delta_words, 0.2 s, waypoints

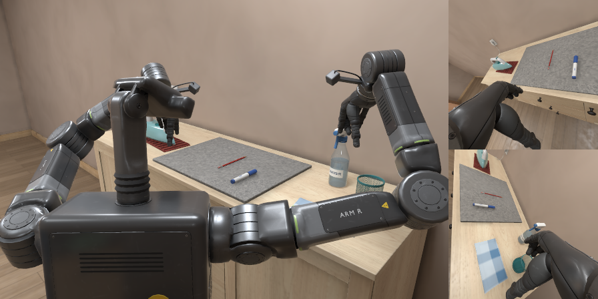R 331 286 854, 0 100 0, 1 0 100, 87, tips 15 -12 123, 18 105 124, 4 75 119, -12 80 121, -27 91 108. L -171 330 1006, 0 100 0, 0 0 -100, 96, tips 15 12 123, 21 -106 124, 4 -106 125, -13 -107 122, -28 -104 102. Camera 566, -1 35 94, 100 2 0

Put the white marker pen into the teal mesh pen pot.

R right 0 close 16i498500500m502468456r503460446l506446457 L right 0
